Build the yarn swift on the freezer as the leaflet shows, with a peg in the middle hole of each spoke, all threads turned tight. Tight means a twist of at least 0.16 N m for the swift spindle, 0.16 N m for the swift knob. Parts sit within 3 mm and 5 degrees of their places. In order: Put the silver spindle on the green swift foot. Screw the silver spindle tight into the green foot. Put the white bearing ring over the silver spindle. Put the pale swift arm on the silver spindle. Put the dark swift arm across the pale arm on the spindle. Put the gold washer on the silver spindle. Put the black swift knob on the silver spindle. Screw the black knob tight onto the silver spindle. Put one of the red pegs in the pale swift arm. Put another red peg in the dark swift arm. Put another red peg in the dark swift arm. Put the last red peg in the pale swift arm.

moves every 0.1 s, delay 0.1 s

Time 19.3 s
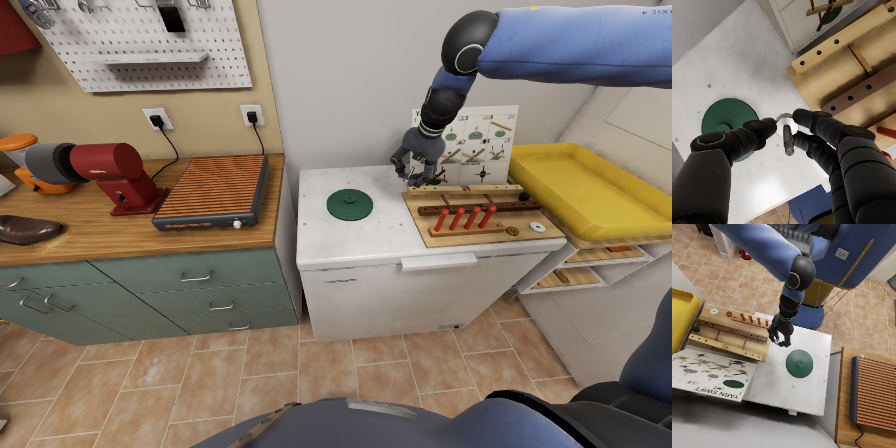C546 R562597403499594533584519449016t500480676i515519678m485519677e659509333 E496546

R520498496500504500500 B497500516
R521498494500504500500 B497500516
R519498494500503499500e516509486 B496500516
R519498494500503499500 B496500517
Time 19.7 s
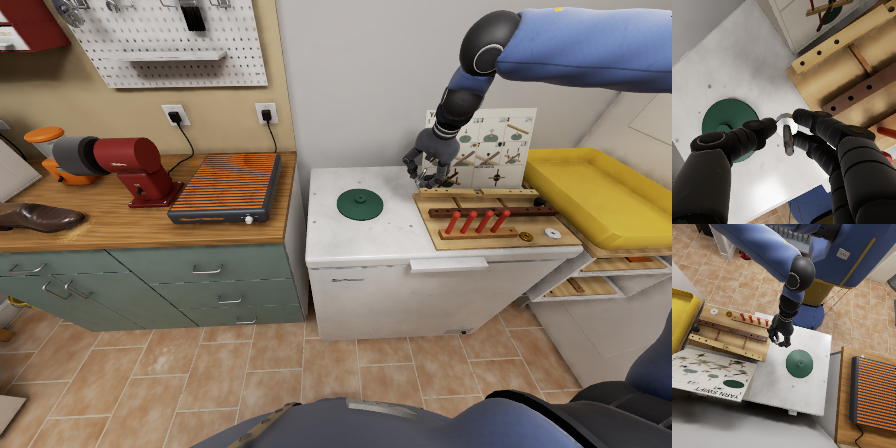C546 R572597401501594533581519444016t500480676i515519678m485519677e666511326 E496546

R519498494500504499500i500481492m500485495 B497501517
R519498494500504500500 B497501516
R519498494500503500500 B497500516
R521498493500503500500 B497500517
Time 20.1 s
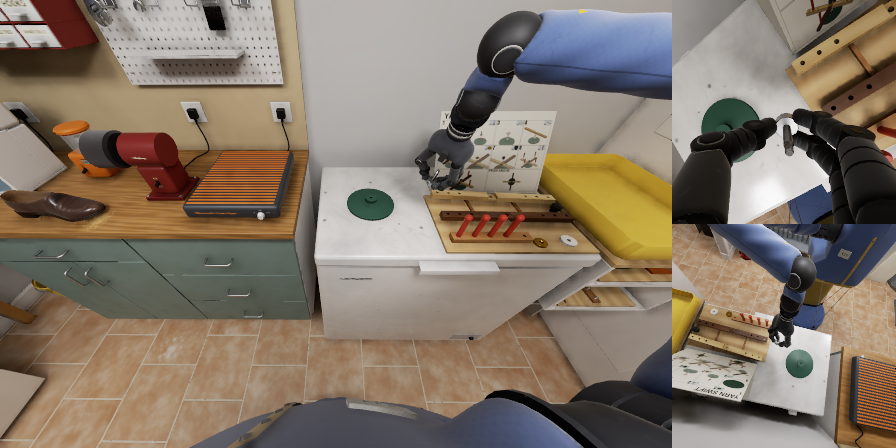C546 R581597399503594533578519440016t500480676i515519678m485519678e672513320 E496546

R521498493500503499500 B496500517
R519498493500503499500 B496500516
R518497492500504500500 B497500517
R519498492500504500500e513501480 B497501517
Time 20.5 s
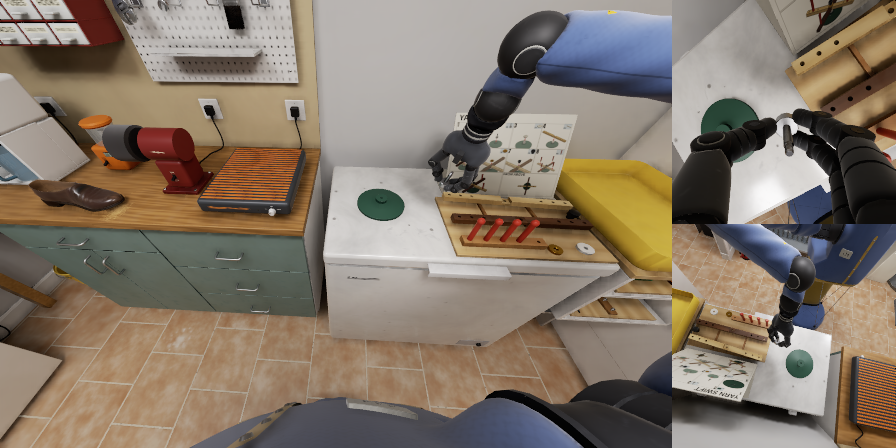C546 R590597397504594533575519436016t500480676i515519678m485519678e676515314 E496546

R519499492500503499500e511501482 B496501516
R518497491500503499500e511502482 B496500516
R519498491500503500500e511503481 B497500516
R519498492500504500500e511502481 B497500516
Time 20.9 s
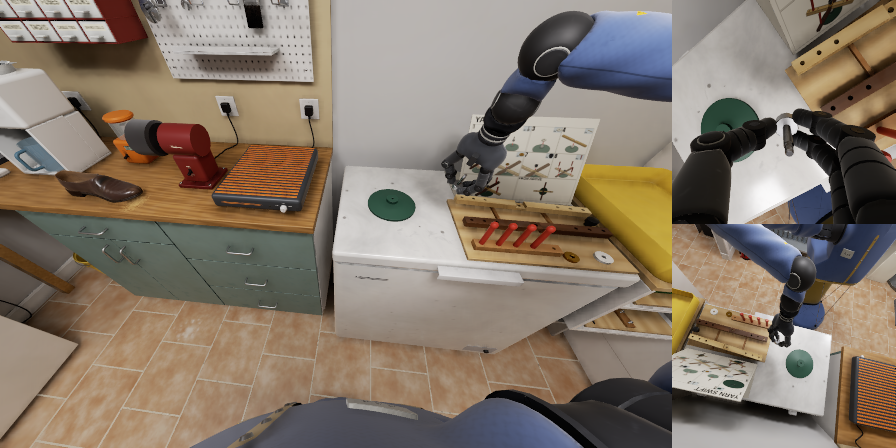C546 R599597394506594532572519433016t500480676i515519678m485519678e681514306 E496546

R518498492500504500500e510501481 B497500516
R517498491500503499500e509502483 B497500516
R518498491500503499500e510502481 B497500516
R517498491500503499500e510502481 B497500516
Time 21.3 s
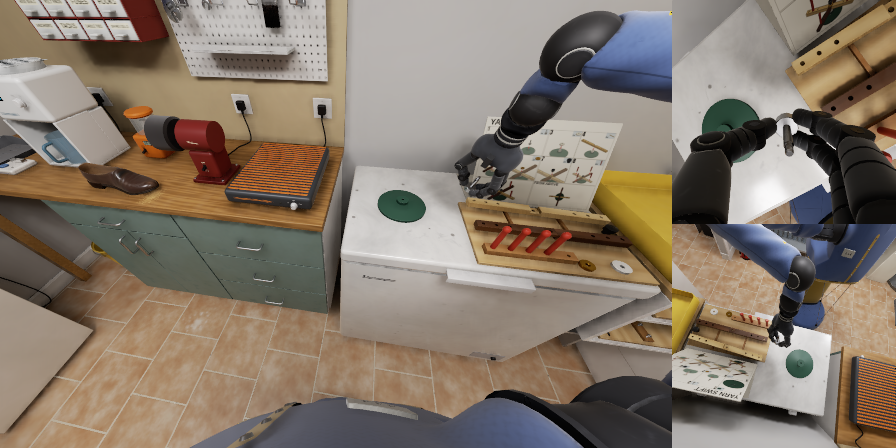C546 R606597391507594532569519430016t500480676i515519678m485519678e684514299 E496546

R517497490500503500500e509503481 B497501515
R517498490500503500500e508502481 B497501515
R515498490500503499500e508503483 B497500515
R515498491500503499500e507503484 B497500514
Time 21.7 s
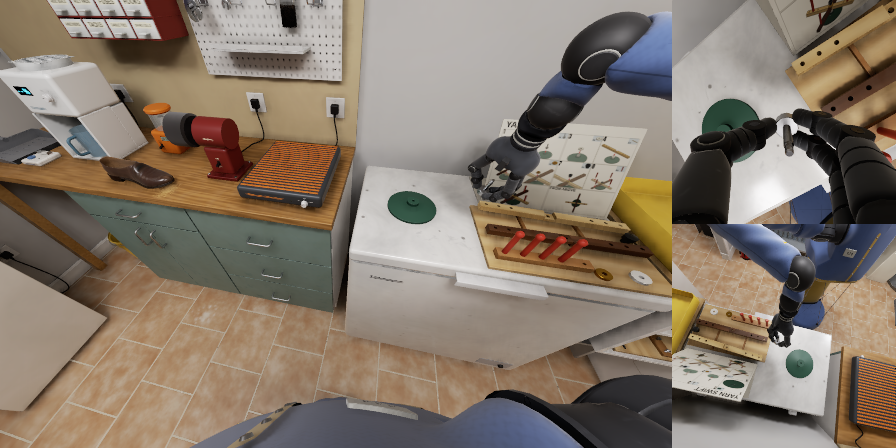C546 R615597387509594532565519426016t500480676i515519678m485519678e688514291 E496546

R516498491500503500500e507502482 B497500514
R515498491500503500500e507503482 B497500514
R514498490500503499500e506503484 B497500514
R514498490500503499500e506503484 B497500513
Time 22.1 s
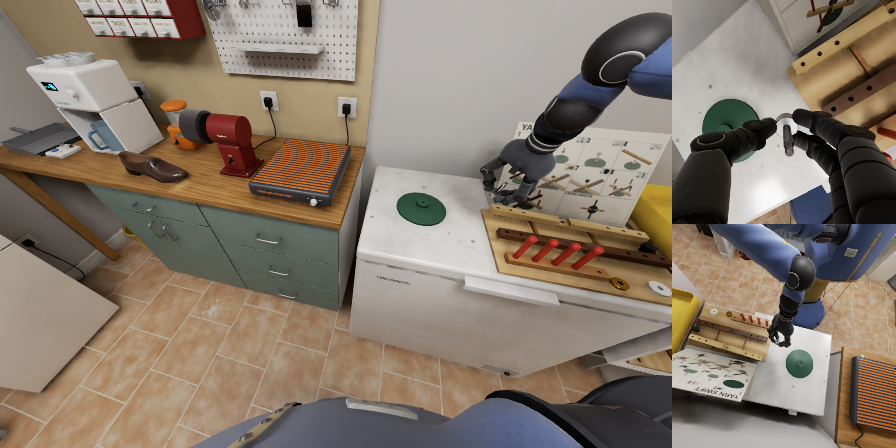C546 R622597384510594532562519424016t500480676i515519678m485519678e690514284 E496546

R513497491500503500500e506502483 B497501512
R513497491499503500500e506502484 B497501513
R512497491e505502485 B498500513
R512498491500502499500e505504485 B498500512
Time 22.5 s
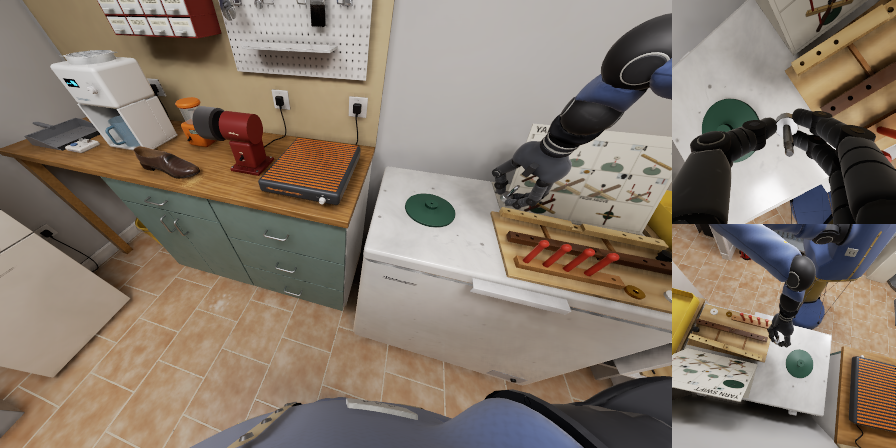C546 R627597380511594531559519421016t500480676i515519678m485519678e692514278 E496546

R512499491500503499500e506505485 B497500511
R511498491500503500500e505504485 B497500511
R511497491500502500500e504502485 B498500511
R510498492500502499500e504503487 B498500510
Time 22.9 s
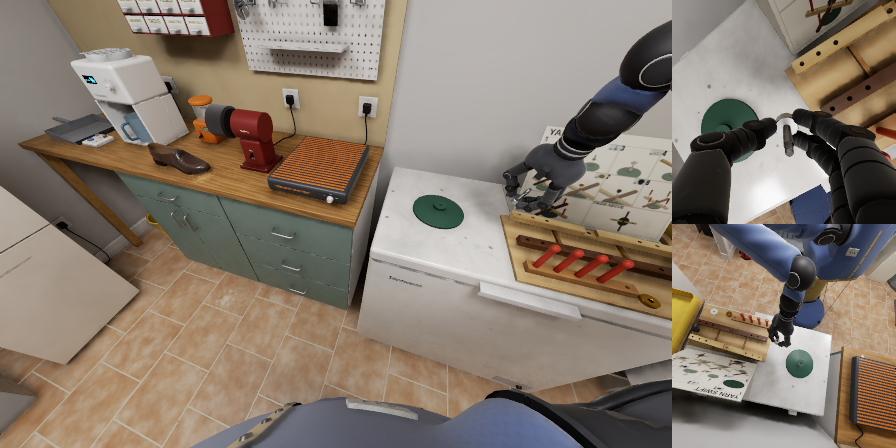C546 R634597377512594530556519419016t500480676i515519678m485519678e694514271 E496546

R509498492500502499500e504504488 B498500510
R509498492500502500500e504504486 B498500510
R509498492500502500500e503504487 B498500509
R508498492500502499500e503505490 B498501508
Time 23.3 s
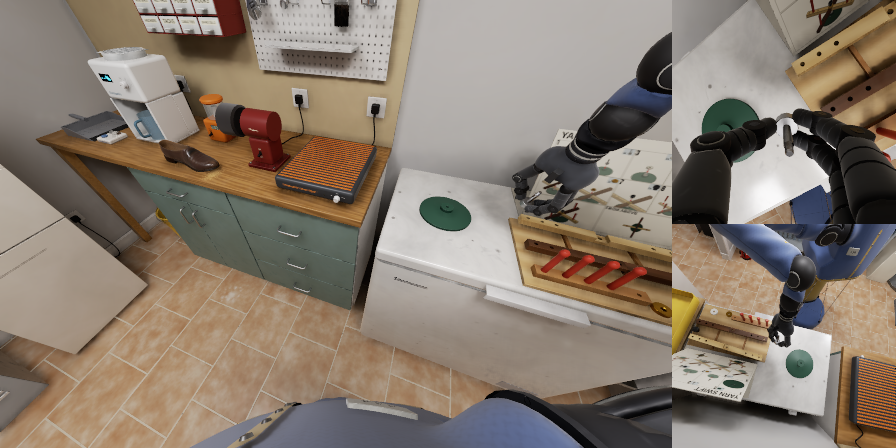C546 R638597374513594530554519418016t500480676i515519678m485519678e695514266 E496546

R507498493500502499500e504506490 B499501508
R506498494500502500500e503504490 B499500508
R506498494e503505489 B498500507
R506498494500501500500e502504491 B498500507
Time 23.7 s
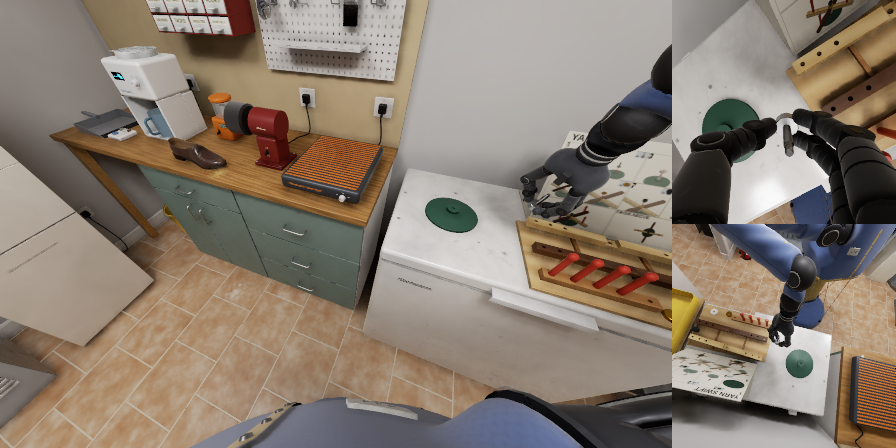C546 R642597371514594530552519416016t500480676i515519678m485519678e696514263 E496546

R505498493e502506492 B499500506
R505497495500501499500e502504493 B499500505
R504498496500502499500e503506494 B499500505
R503498495e503507494 B499500505
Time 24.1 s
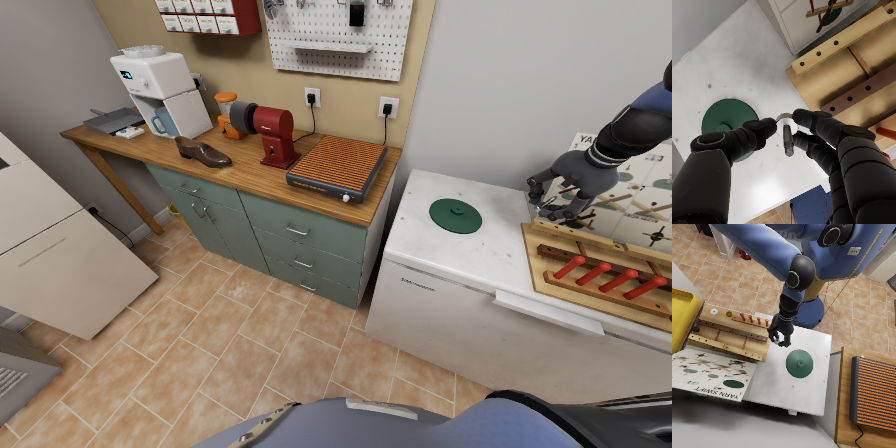C546 R645597369515594530550519415016t500480676i515519678m485519678e696514259 E496546

R503498496500501500500e503507493 B499500504
R503498496e502506494 B499500504
R502497497e502505495 B500500503
R501498497e502506496 B500500502
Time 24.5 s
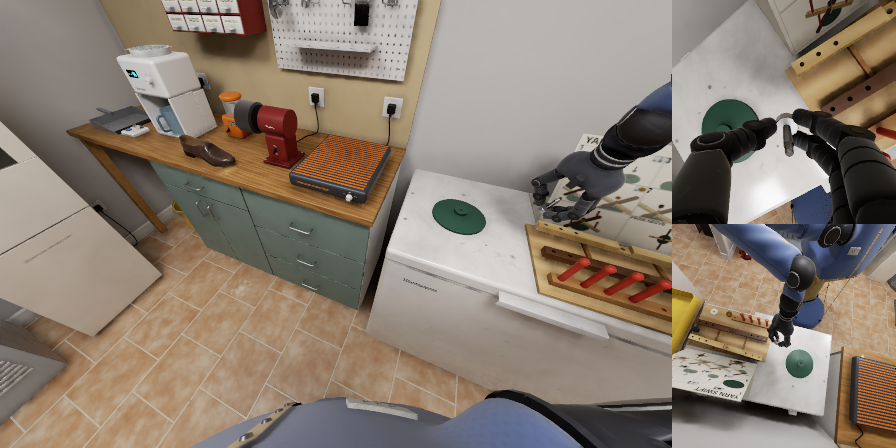C546 R647597368515594529549519415016t500480676i515519678m485519678e696514257 E496546

R500498498500501500500e502506497 B499500502
R500498498e502507498
R500497498e502507498 B500500501
Rt500518493m500484494e502507498
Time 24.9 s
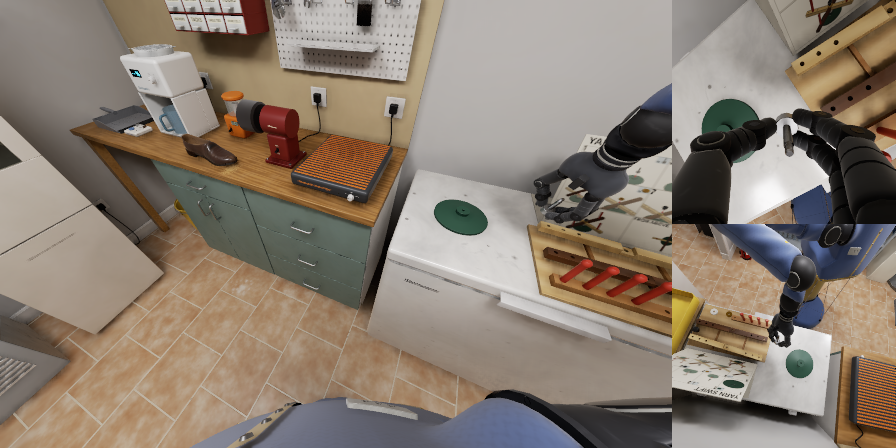C546 R647597367515594529548519414016t500480676i515519678m485519678e696514256 E496546

hold
R499498499
hold
hold
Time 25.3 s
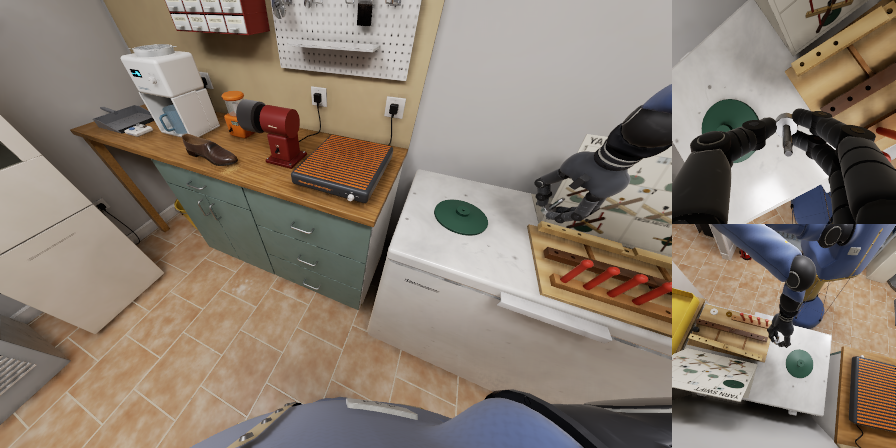C546 R648597367515594529548519414016t500480676i515519678m485518678e696514256 E496546

hold
E486497
E459490
E425482
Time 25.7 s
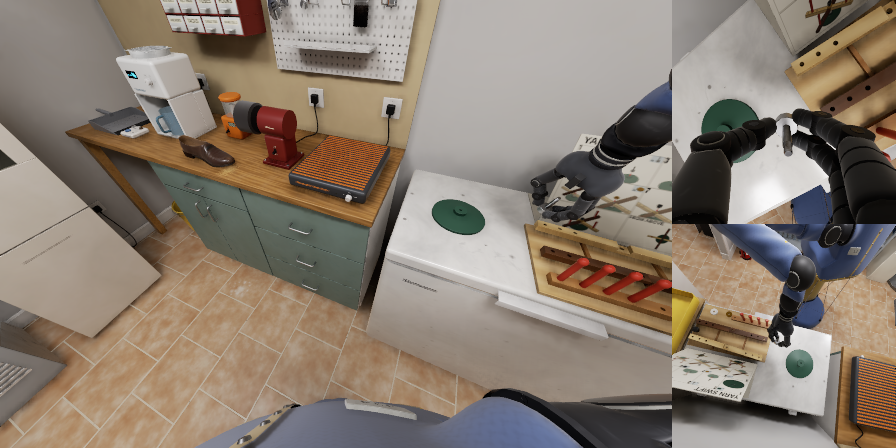C545 R640597375514594530553519417016t500480676i515519678m485518678e695514266 E493545

E395474
E378470
E378470
E395475
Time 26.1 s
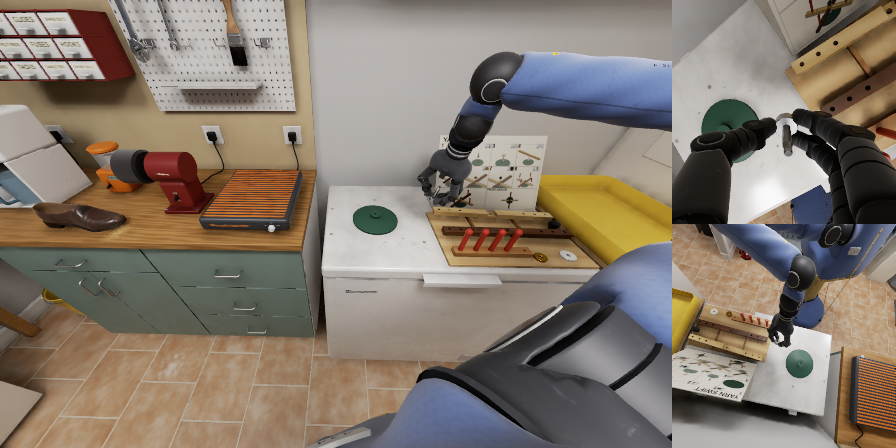C538 R559599419498594533585519451016t500480676i515519678m485518678e658516348 E466538

E428483
hold
hold
hold
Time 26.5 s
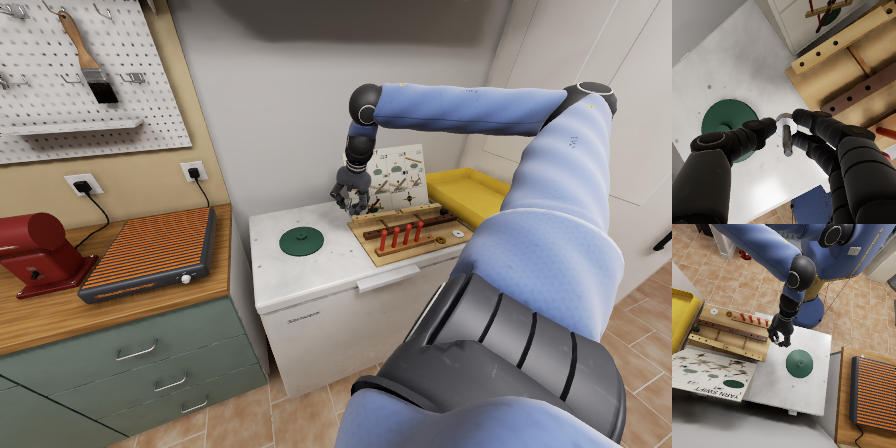C535 R513600426490594532594519473016t500480676i515519678m485518678e626518380 E452535

hold
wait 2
R498499498500499500500
R492502499499495499500e497491500
R485505499497490499500e489475499
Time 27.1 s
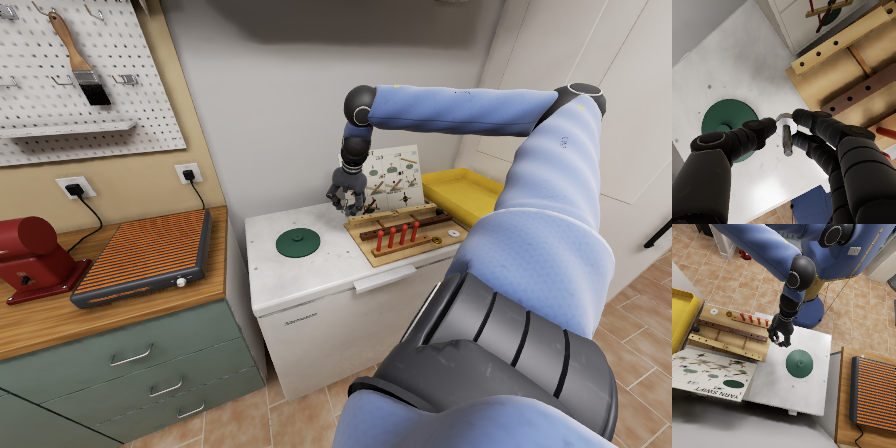C535 R510601426490595531595518475016t500480676i515519678m485518678e623515381 E451535

R479507499496486498500e484468500
R476507500496483498500e480478505
R475506500495482498500
R474504501495481498500
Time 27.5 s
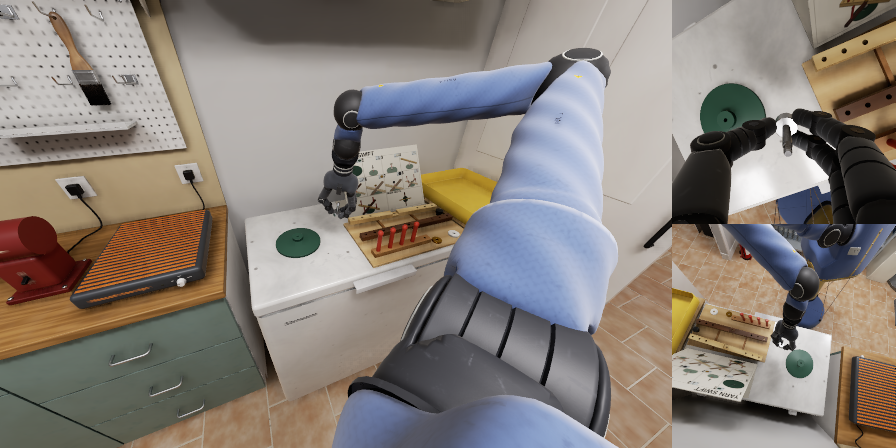C535 R501605426488597523599513495016t500480676i515519678m485518678e613501383 E451535

R474502500496481497500
R474500500496482497500
R474499499496482497500
R475499499497482497500
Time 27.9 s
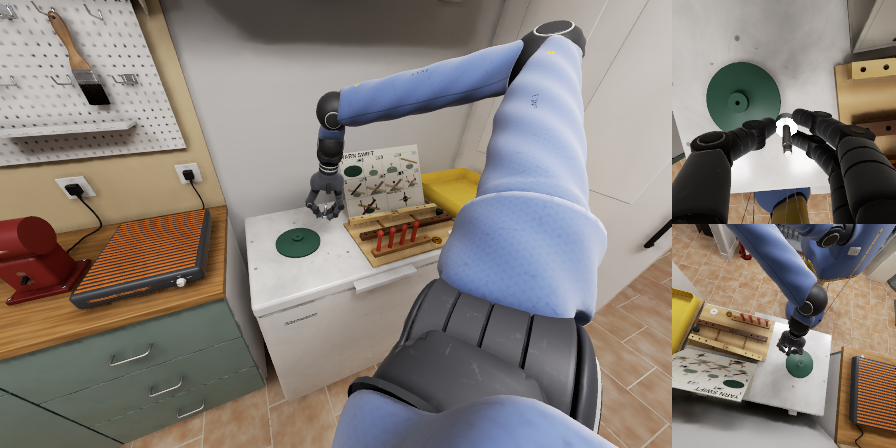C535 R491607426489598514598509518016t500480676i515519678m485518678e602493386 E451535

R475499500497482496500
R474501499497482496500
R473504499497482496500
R474507499497483496500
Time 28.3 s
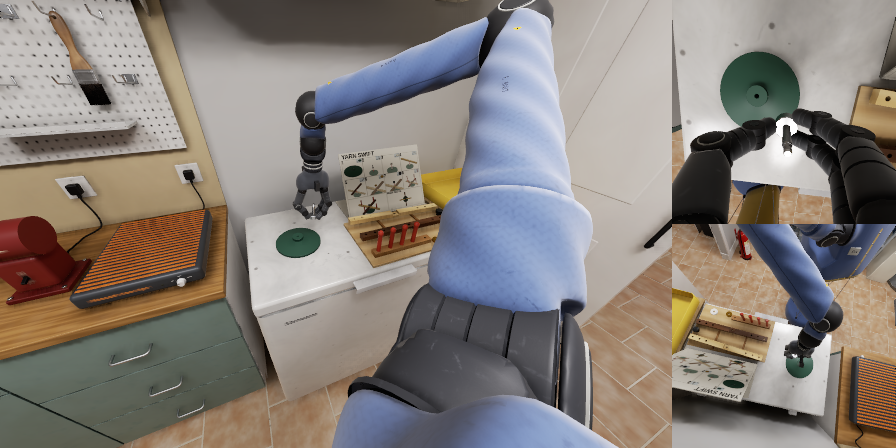C535 R479608426493600506588503547016t500480676i515519678m485518678e579481390 E451535

R474511499498483496500
R475516499498483496500
R478521499499485496500
R483524499499488497500
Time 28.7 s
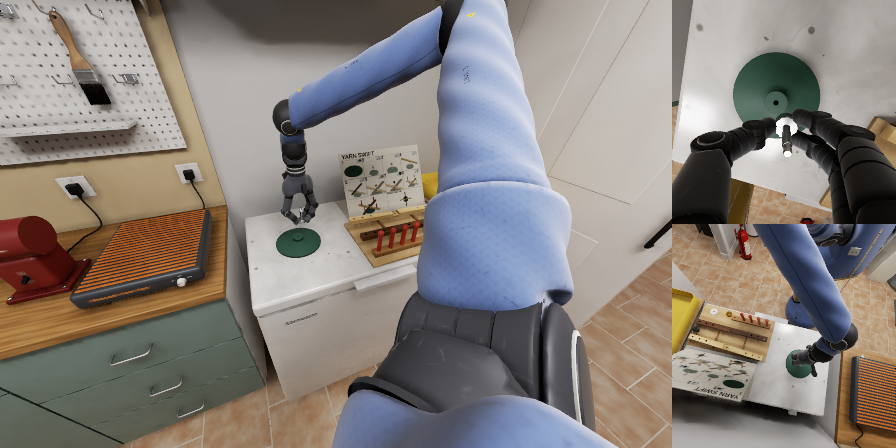C535 R468615426500600501573499568016t500480676i515519678m485518678e559478393 E451535

R491519498500493499500e481511510
R499513498
R501505498
hold
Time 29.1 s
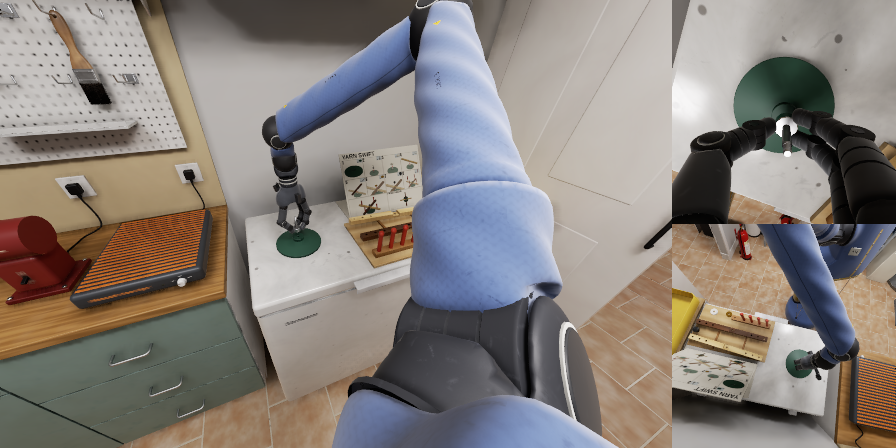C535 R465623426502600501567498574016t500480676i515519678m485518678e554481395 E451535

hold
hold
R501502498499500500500
R502506498
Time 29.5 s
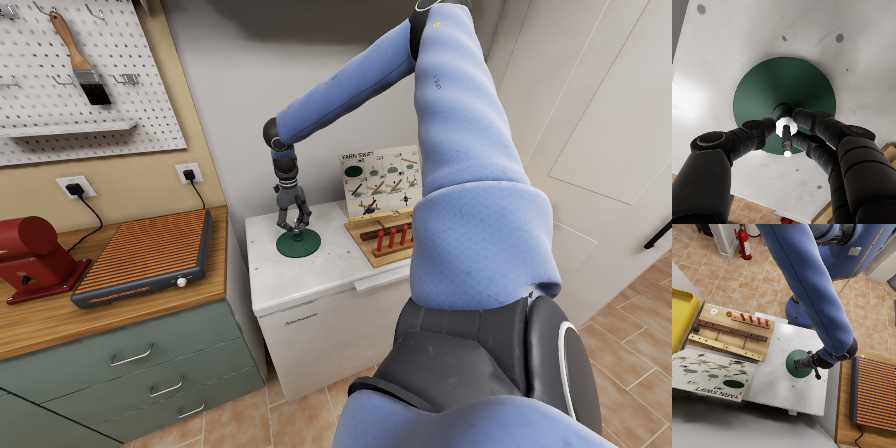C535 R465623426502600501567498574016t500480676i515519678m485518678e554481396 E451535

R502507498
R501505498
R500504498
R500503499
